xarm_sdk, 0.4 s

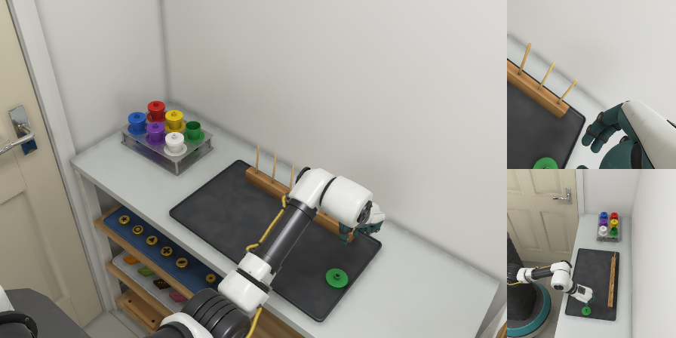R 669 -245 1029, 0 0 -100, 100 -1 0, 22, tips 15 29 125, 23 66 125, 6 66 126, -10 41 66, -22 39 60. Base. Camera -3 -455 1815, 60 43 -67, 62 -79 5
arm.set_servo_cartesian([669.0, -244.6, 1029.1, -179.8, 0.1, 89.6])
arm.set_gripper_position(195)
arm.move_thumb(15.0, 28.6, 124.7)
arm.move_index(23.5, 65.6, 124.8)
arm.move_middle(6.3, 65.6, 125.5)
arm.move_ring(-9.9, 40.5, 66.3)
arm.move_little(-21.5, 39.2, 59.6)
base.move(0.0, 0.0, 0.0)

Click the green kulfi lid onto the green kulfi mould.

arm.set_servo_cartesian([671.2, -244.1, 993.7, -179.8, 0.1, 89.6])
arm.move_index(24.0, 65.6, 124.9)
arm.move_middle(6.3, 66.0, 124.7)
arm.move_ring(-9.9, 40.6, 66.2)
arm.move_little(-21.3, 39.2, 59.6)
base.move(0.1, 0.1, 0.0)
